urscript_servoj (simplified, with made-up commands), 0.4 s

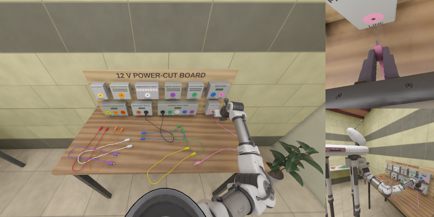R joints 71 65 -66 76 64 -74 -8, 845 -353 872, 53 4 -85, 6 -100 -1, 13. Torso joints 642. Base. Camera 255 5 1442, 76 4 -65, 6 -100 0
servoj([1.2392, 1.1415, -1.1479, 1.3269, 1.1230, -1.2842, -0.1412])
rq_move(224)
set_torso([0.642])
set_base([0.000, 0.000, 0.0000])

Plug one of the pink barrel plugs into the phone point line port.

servoj([1.1952, 1.1512, -1.1380, 1.2671, 1.1186, -1.2626, -0.1528])
rq_move(254)
